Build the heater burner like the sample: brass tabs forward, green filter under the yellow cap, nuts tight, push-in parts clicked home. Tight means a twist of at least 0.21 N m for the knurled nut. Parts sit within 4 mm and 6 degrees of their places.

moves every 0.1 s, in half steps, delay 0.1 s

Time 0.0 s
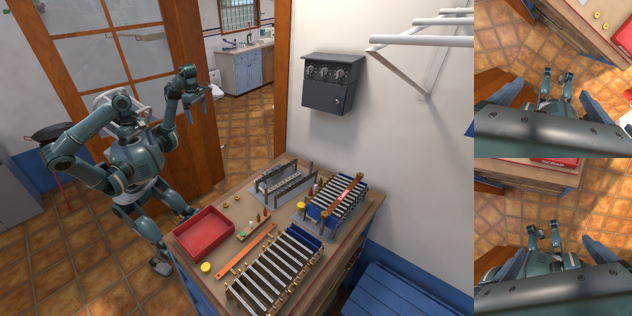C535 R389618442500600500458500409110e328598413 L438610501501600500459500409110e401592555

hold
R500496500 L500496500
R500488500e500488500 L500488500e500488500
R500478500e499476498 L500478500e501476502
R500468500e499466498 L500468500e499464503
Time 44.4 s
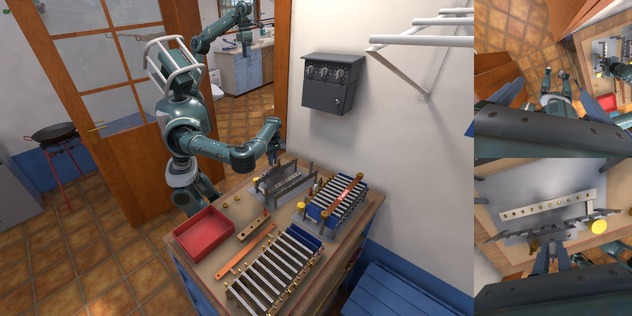C535 R526671475499600499418499443015e492612409 L503561558501600501515500401110e443542583

R500500500
hold
R500502500
R500510497
R501520496499502499500
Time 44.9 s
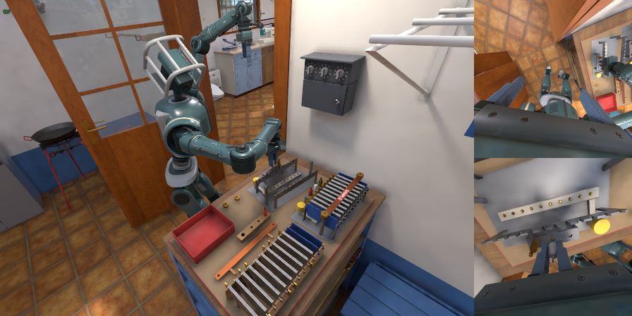C535 R526672475499600499418499443015e492612409 L503561558501600500515500401110e443542583

R503522497
R500518500
hold
R500502500
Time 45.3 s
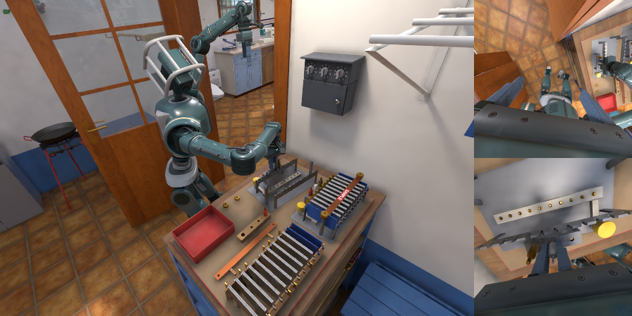C535 R526675475500600499417499444015e492614409 L503561558501600500515500401110e443542583

hold
hold
R500512500
R500526500
R500532500
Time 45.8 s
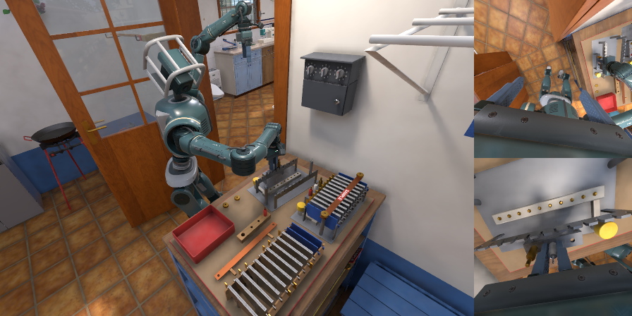C535 R526677475500600499417499444015e492614409 L503561558501600500515500401110e443542583

R500530500
R500524500
R500514500
R500506500
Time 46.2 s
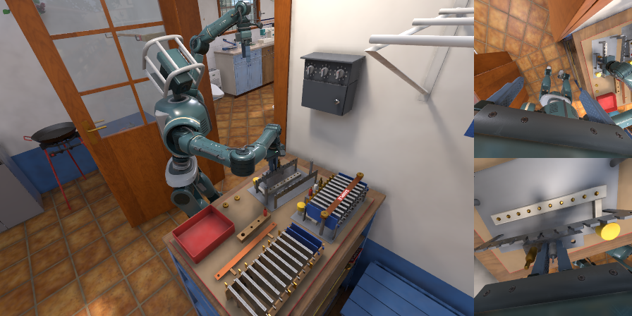C535 R526678475500600499417500444015e492615409 L503561558501600501515500401110e443542583

R499498501
R499496501
hold
hold
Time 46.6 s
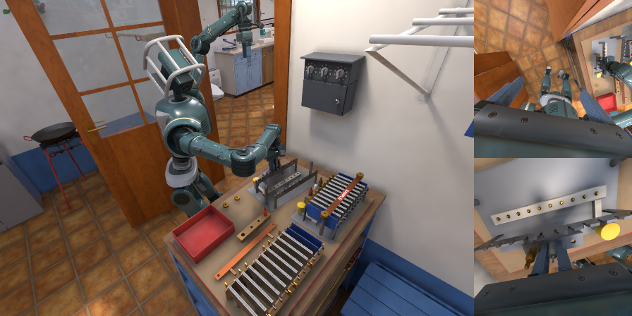C535 R526678475500600499417500444015e492615409 L503561557500600501515500401110e443543583

R499498501
R497500503500500500510
R497500503500500500509
hold
hold
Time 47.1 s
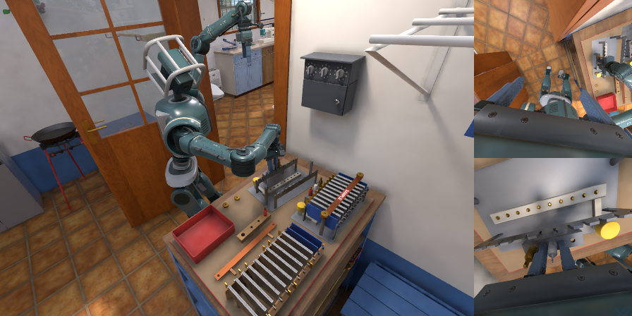C535 R526678475500600499417500444024e492615409 L503561558501600500515500401110e443542583

hold
hold
R500478500
R499450499
R499424496e496466496
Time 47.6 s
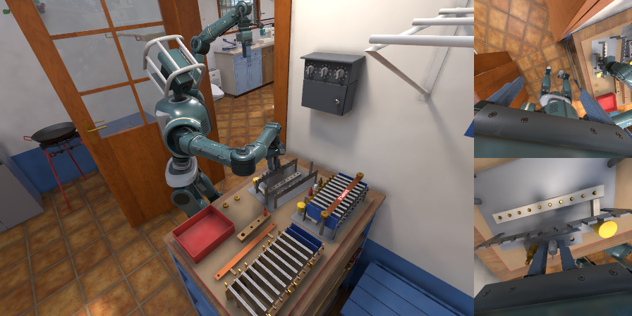C535 R526672475500600499417500444024e491613408 L503561558501600501515500401110e443542583

R497410489500500500504e493458496
R489416463
R481440432
R476474411
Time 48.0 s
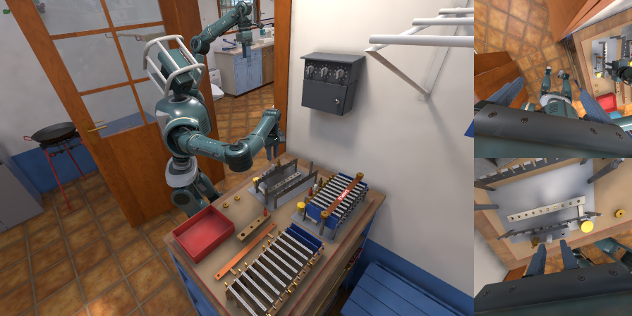C535 R524655467501600499417500444028e485606402 L503561558501600500515500401110e443542583

R472502401
R471514399
R472516398501498501500
R472518398
